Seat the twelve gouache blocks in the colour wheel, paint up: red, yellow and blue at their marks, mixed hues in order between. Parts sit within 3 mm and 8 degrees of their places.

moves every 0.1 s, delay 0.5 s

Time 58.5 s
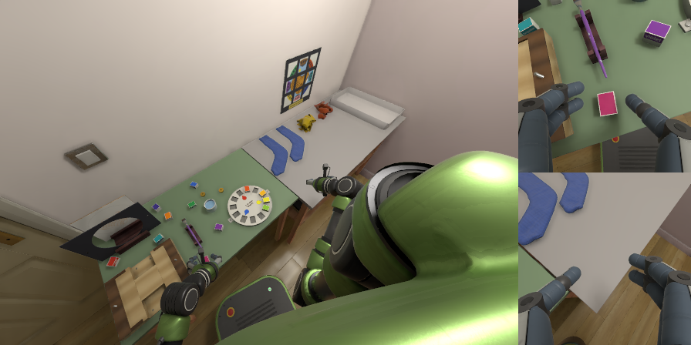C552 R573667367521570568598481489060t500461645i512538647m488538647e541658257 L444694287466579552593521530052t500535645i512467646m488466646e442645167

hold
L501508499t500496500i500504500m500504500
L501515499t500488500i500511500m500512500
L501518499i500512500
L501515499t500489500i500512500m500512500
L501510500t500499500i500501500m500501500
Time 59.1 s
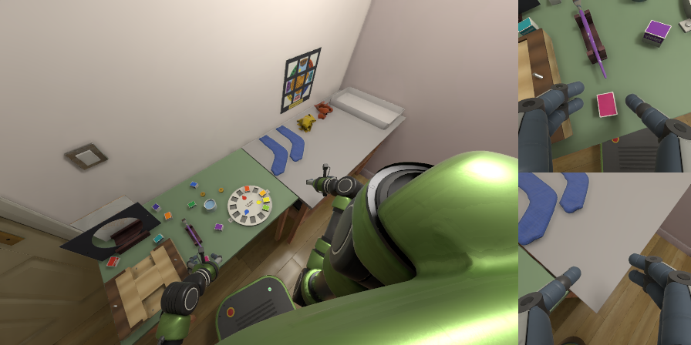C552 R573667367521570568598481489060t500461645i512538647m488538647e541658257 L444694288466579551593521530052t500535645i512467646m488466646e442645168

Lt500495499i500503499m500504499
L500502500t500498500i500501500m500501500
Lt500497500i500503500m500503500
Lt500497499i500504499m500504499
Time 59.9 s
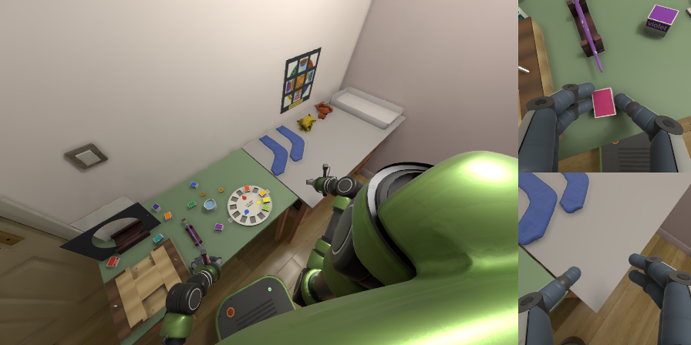C552 R573667367521570568598481489060t500461645i512538647m488538647e541658257 L445700288466579551593521530024t500520645i512480646m488479646e442645168

L500489499t500496499m500504499
L501479503500499500500
L503471509500498500500i500501500m500505499
L506469520500495500500
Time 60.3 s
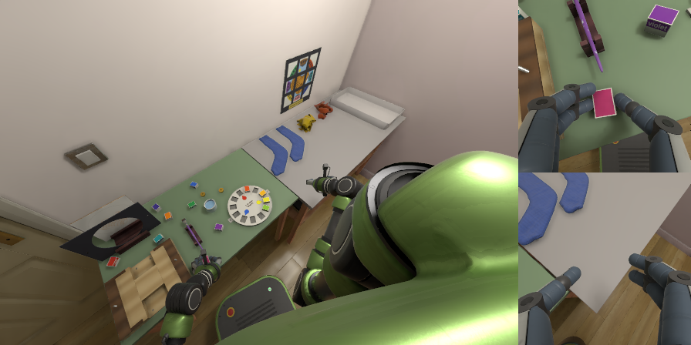C552 R573667367521570568598481489060t500461645i512538647m488538647e541658257 L445700288466579551593521530022t500520645i512481646m488480646e442645168

L511474534500491500500i500501500
L515483547500487500500i500501500
L518490557500485500500
L520496561500484500500
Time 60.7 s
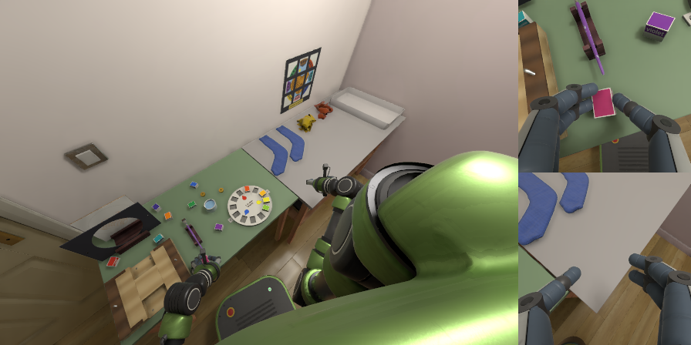C552 R573667367521570568598481489060t500461645i512538647m488538647e541658257 L445695289466579551593521530019t500518645i512484646m488480646e441645169

L520498563500484500500
L521499563500483500500
L520498563500483500500
L520498563500483500500
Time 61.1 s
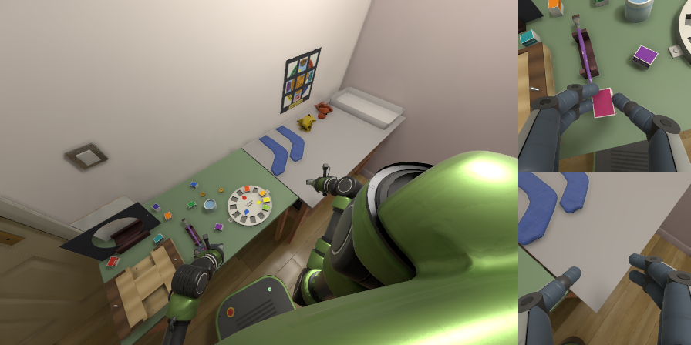C552 R573667367521570568598481489060t500461645i512538647m488538647e541658257 L449688302460579547589521541019t500518645i512484646m488480646e438653185

L520498563500484500500
L520499563500484500500
L521499562500484500500
L520499560501484500500
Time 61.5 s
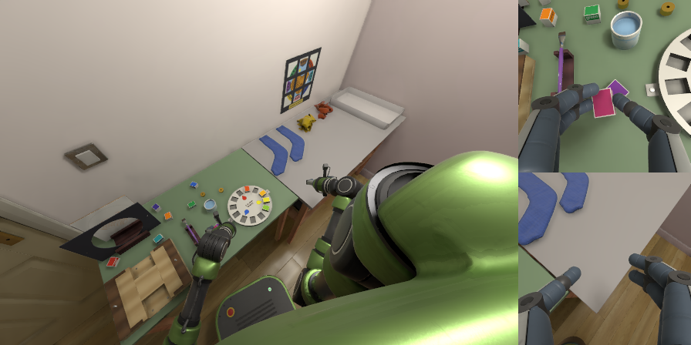C552 R573667366521570568598481489060t500461645i512538647m488538647e541658257 L455688322451579538579521557019t500518645i512485646m488480646e443658211

L518498556501485500500
L515501547501488499500
L511505535501491499500
L507512521
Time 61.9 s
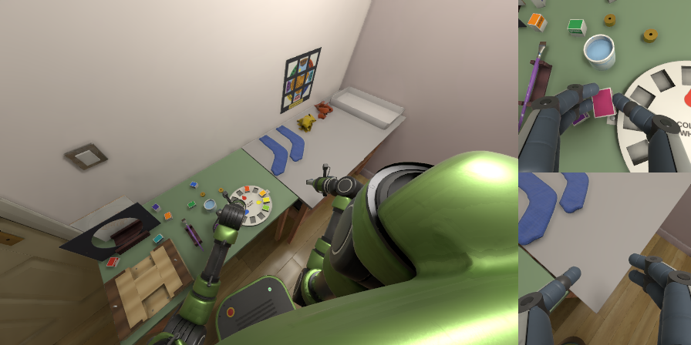C552 R573667366521571568598481489060t500461645i512538647m488538647e541658257 L461688343445579527567522571019t500518645i512485646m488480646e452657235

L503519510500497500500
L501519503
L500513500
hold
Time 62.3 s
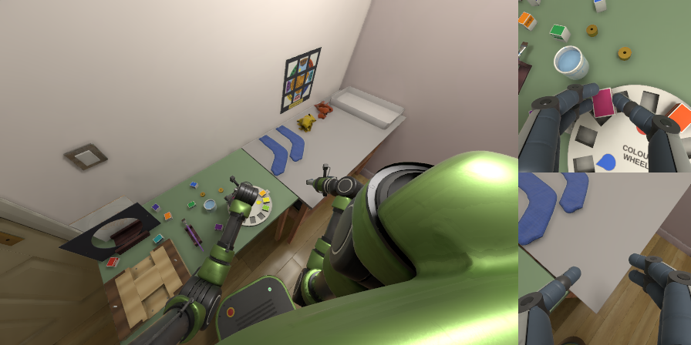C552 R573668366521571568598481489060t500461645i512538647m488538647e540658256 L467689359441579519555522581019t500518645i512485646m488480646e459650254

hold
hold
hold
hold
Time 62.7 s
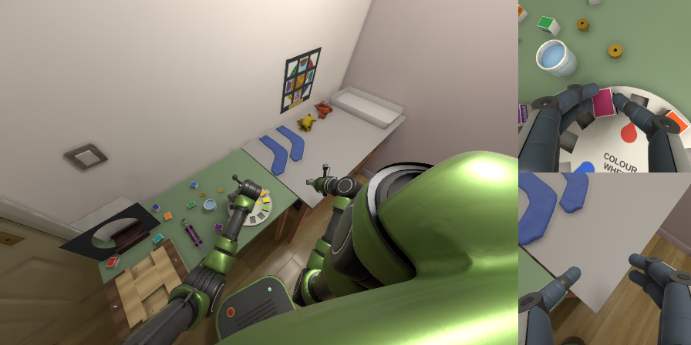C552 R573667366521570568598481489060t500461645i512538647m488538647e540658256 L468694362441579517553522582019t500518645i512485646m488480646e460648257

hold
L499499498
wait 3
L500501499
L500502500
L500504500
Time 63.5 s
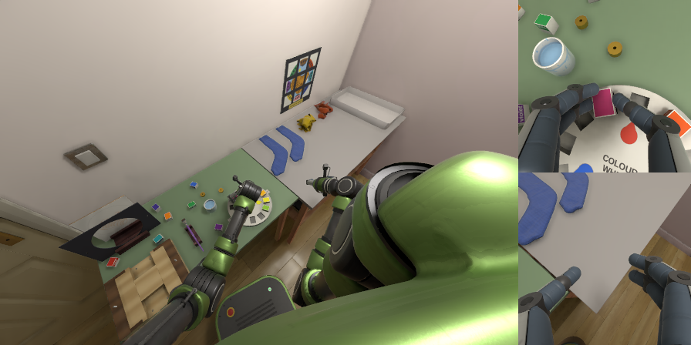C552 R573667366521571568598481489060t500461645i512538647m488538647e540658256 L467695362441579517553522582019t500518645i512485646m488480646e460648257

L500505500
L500507499
L500507499
L500507499
L499505499
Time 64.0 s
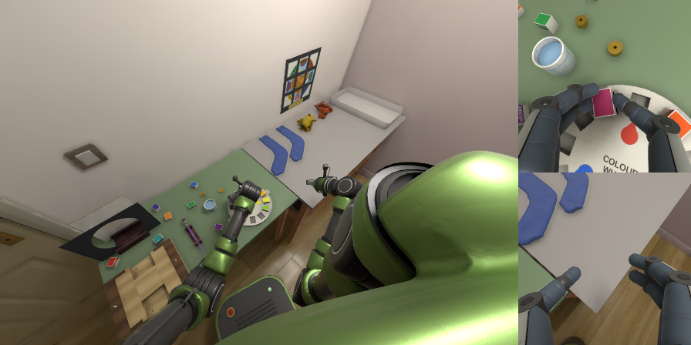C552 R573667366521571568598481489060t500461645i512538647m488538647e540658256 L468696362441579517553522582019t500518645i512485646m488480646e460648257

hold
Lm500506499
hold
hold
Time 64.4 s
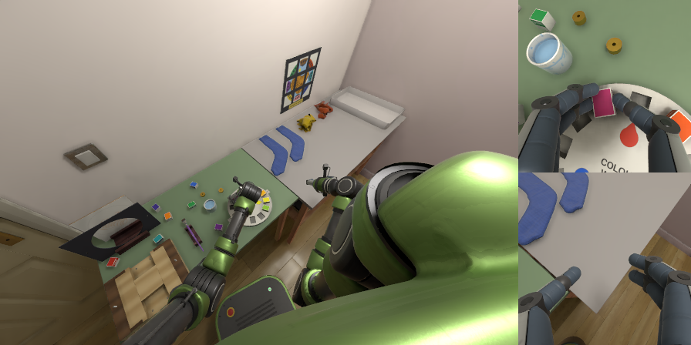C552 R573667366521571568598481489060t500461645i512538647m488538647e540658256 L468698362441579517553522582019t500518645i512485646m488480646e461648258

Lt500498500m500503499
Lt500499500m500500499
L500499499t500501500i500498500m500498500
Lt500503500i500497500m500497500
Lt500504500i500495500m500496500
Lt500509500i500490500m500492500
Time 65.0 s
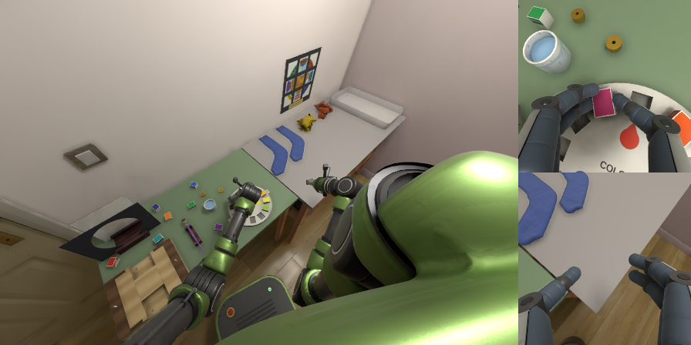C552 R573667366521570568598481489060t500461645i512538647m488538647e540658257 L467699362441579517553522582019t500518645i512485646m488480647e460648258

Lt500517500i500485501m500488500
Lt500519500i500487501m500491500
Lt500517500
Lt500513500i500496500
